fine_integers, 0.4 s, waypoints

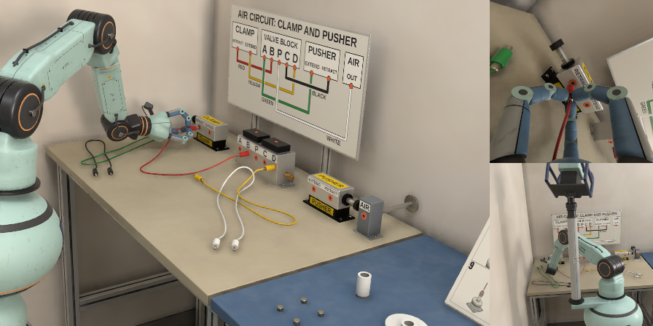R 621 364 52, 99 0 -16, 8 -87 50, 8, tips 0 -13 132, 10 4 132, -11 5 132. Base. Camera -369 -1399 671, 53 78 -34, 83 -55 4
62146,36378,5184,20936,5603,17755,817,0,-1339,13163,981,436,13160,-1092,529,13159,0,0,0

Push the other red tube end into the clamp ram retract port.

61698,36381,5184,20936,5601,17750,0,0,-1041,12973,780,331,12972,-690,328,12865,2,-4,0
